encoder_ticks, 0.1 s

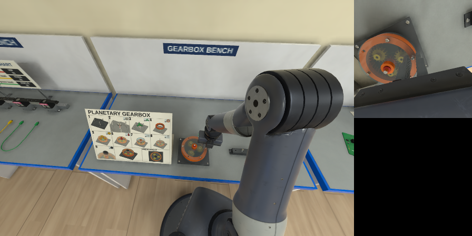R joints -35 38 108 0 34 -165, 361 210 76, 1 0 -100, 33 -94 0, 15. Torso joints 534. Base. Camera 6 191 751, 53 30 -80, 49 -87 0
1652,2480,3274,2048,2434,175,15,534,0,0,2048

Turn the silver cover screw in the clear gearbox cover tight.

1653,2479,3274,2047,2436,175,2,534,0,0,2048
